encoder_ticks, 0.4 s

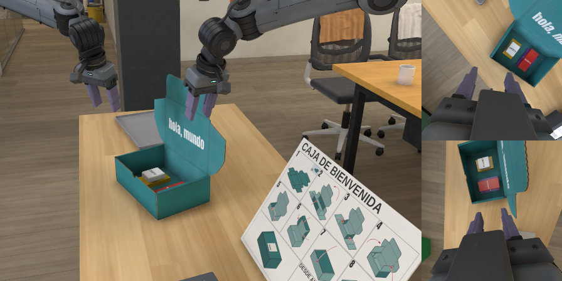R joints 51 51 -112 137 -37 -54 84, 177 -113 295, 12 29 -95, 87 -49 -4, 40. L joints 13 58 -77 133 -33 -71 111, 189 185 261, 24 -2 -97, -8 -100 0, 59. Torso joints 713. Base. Camera -766 -605 706, 82 40 -42, 44 -90 2
2633,2632,777,3606,1627,1438,3001,40,2195,2713,1170,3566,1670,1235,3309,59,713,0,0,2048

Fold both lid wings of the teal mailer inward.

2640,2739,753,3522,1764,1573,2803,36,2257,2709,1232,3569,1469,1360,3223,36,714,0,0,2048
